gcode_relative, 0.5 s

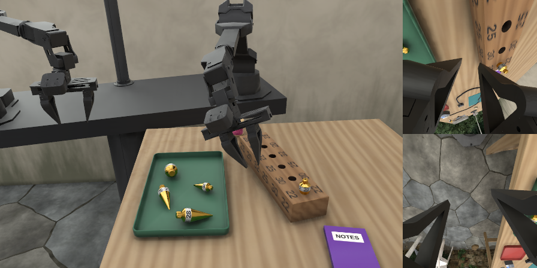R 403 -96 136, 3 -2 -100, 1 100 -2, 66. L 643 305 88, 37 26 -89, 40 82 41, 27. Camera 1200 107 458, -88 14 -45, 19 98 -5

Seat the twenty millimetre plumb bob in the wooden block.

T2 G91 G1 X-19.1 Y-42.2 Z-1.7 A-22.4 B10.3 C32.4 S27.2
